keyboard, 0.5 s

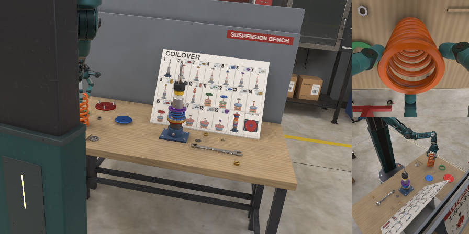R -411 544 1512, -1 100 0, -65 -1 -76, 78, tips 0 -45 152, 43 25 152, -41 24 152. Base. Camera 692, 3 37 93, 100 -9 0

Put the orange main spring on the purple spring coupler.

> r41 x15 index -1 1 0 middle 1 1 0
